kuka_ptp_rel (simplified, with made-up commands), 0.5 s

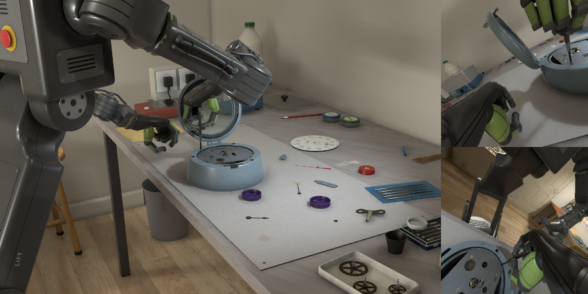R joints 54 22 -61 74 96 -100 -98, 410 -77 120, -7 5 -100, -82 57 8, 0, tips 17 36 106, 20 53 108, 6 45 63, -10 43 56, -22 42 51. L joints 44 43 -92 103 -17 -37 98, 450 78 26, 22 -29 -93, -91 29 -31, 3, tips 17 -34 107, 18 -60 107, 6 -43 74, -10 -40 66, -21 -39 59. Torso joints 472. Base. Camera -620 -997 554, 73 60 -33, 62 -78 -4

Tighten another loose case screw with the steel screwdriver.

R: GRIP(0.3)
R: SET_thumb({thumb_x 1.5, thumb_y 0.4, thumb_z 0.3})
L: GRIP(2.9)
